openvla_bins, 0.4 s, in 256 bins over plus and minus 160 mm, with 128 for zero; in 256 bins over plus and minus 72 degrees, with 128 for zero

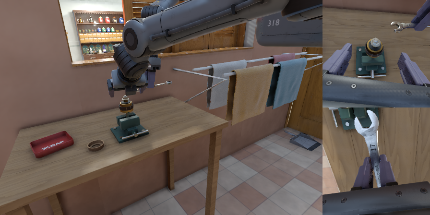R -55 -103 796, -7 96 29, -56 -27 78, 18. L -124 -60 621, -24 26 93, 94 -16 29, 94. Base. Camera 370, -4 -93 -36

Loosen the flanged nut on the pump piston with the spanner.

110 142 104 127 114 123 21 128 128 128 128 128 128 255 128 128 128
